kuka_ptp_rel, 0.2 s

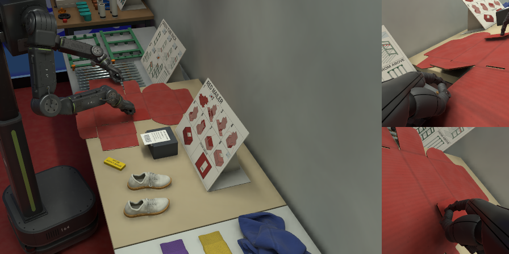R joints -21 24 -5 106 17 -44 6, 378 -268 17, 1 0 -100, 99 11 1, 0, tips 28 66 79, 24 93 102, 5 34 54, -8 32 49, -19 31 46. L joints 20 17 -37 59 83 -40 -49, 484 51 -6, -14 -41 -90, -74 65 -18, 0, tips 28 -66 80, 24 -92 102, 4 -34 54, -8 -32 50, -18 -31 46. Torso joints 872. Base. Camera -369 -1810 1241, 47 64 -60, 82 -57 4

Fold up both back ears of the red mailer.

L: PTP_REL {A1 -0.29, A2 0.11, A3 -0.75, A4 1.68, A5 -1.62, A6 0.51, A7 2.35}
